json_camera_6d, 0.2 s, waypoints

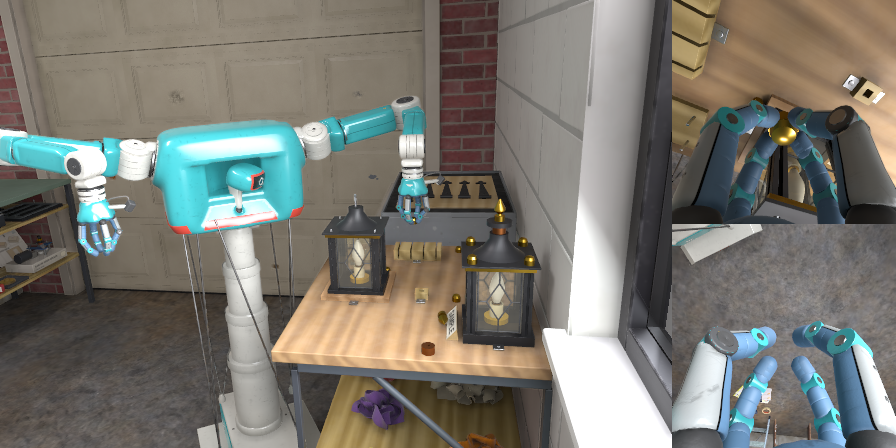R -574 62 1316, 6 95 30, -72 25 -65, 22, tips 0 -18 123, 18 0 124, 0 18 124, -17 0 123. L 226 -14 1559, 6 95 31, 87 10 -49, 16, tips 0 14 122, 14 0 122, 0 -15 122, -15 0 122. Base. Camera 645, -6 -95 -30
{"right": {"position": [-0.574, 0.062, 1.316], "rotation": [0.689, 0.177, -0.703, -0.722, 0.249, -0.646], "gripper": 0.022, "thumb": [0.000, -0.018, 0.123], "index": [0.018, 0.000, 0.124], "middle": [0.000, 0.018, 0.124], "ring": [-0.017, 0.000, 0.123]}, "left": {"position": [0.226, -0.014, 1.559], "rotation": [0.494, -0.296, 0.818, 0.867, 0.099, -0.488], "gripper": 0.016, "thumb": [0.000, 0.014, 0.122], "index": [0.014, 0.000, 0.122], "middle": [0.000, -0.015, 0.122], "ring": [-0.015, 0.000, 0.122]}, "base": [0.000, 0.000, 0.000]}

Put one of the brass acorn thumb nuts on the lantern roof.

{"right": {"position": [-0.574, 0.062, 1.316], "rotation": [0.689, 0.177, -0.703, -0.722, 0.249, -0.646], "gripper": 0.022, "thumb": [0.000, -0.018, 0.123], "index": [0.018, 0.000, 0.124], "middle": [0.000, 0.018, 0.124], "ring": [-0.018, 0.000, 0.123]}, "left": {"position": [0.211, -0.027, 1.538], "rotation": [0.352, -0.308, 0.884, 0.934, 0.053, -0.354], "gripper": 0.001, "thumb": [0.000, -0.007, 0.109], "index": [-0.014, 0.000, 0.102], "middle": [0.000, 0.013, 0.102], "ring": [0.014, 0.000, 0.102]}, "base": [0.000, 0.000, 0.000]}
